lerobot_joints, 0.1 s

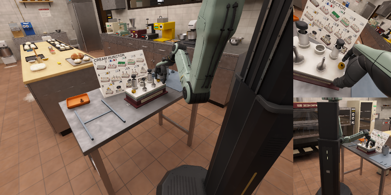R joints 78 6 109 23 -84 -19, 283 -456 108, 14 10 -99, 62 -79 1, 50, tips 20 9 149, 20 103 150, 8 53 89, -13 48 80. Torso joints 747. Base. Camera 211 472 535, 16 -83 -53, -99 -15 -6
{"j1.pos": 78.4, "j2.pos": 5.6, "j3.pos": 109.4, "j4.pos": 23.3, "j5.pos": -84.1, "j6.pos": -19.3, "grip.pos": 43, "thumb_x.pos": 19.5, "thumb_y.pos": 9.0, "thumb_z.pos": 148.8, "index_x.pos": 19.8, "index_y.pos": 102.6, "index_z.pos": 150.3, "middle_x.pos": 8.3, "middle_y.pos": 52.8, "middle_z.pos": 89.2, "ring_x.pos": -13.4, "ring_y.pos": 48.0, "ring_z.pos": 79.9, "t1.pos": 747.5, "forward.pos": 0.0, "left.pos": 0.0, "turn_left.pos": 0.0}

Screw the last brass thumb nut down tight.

{"j1.pos": 83.1, "j2.pos": 3.2, "j3.pos": 112.4, "j4.pos": 25.7, "j5.pos": -86.5, "j6.pos": -22.9, "grip.pos": 43, "thumb_x.pos": 19.4, "thumb_y.pos": 9.5, "thumb_z.pos": 148.7, "index_x.pos": 19.7, "index_y.pos": 102.6, "index_z.pos": 150.4, "middle_x.pos": 8.3, "middle_y.pos": 52.8, "middle_z.pos": 89.3, "ring_x.pos": -13.4, "ring_y.pos": 48.0, "ring_z.pos": 80.1, "t1.pos": 747.5, "forward.pos": 0.0, "left.pos": 0.0, "turn_left.pos": 0.0}
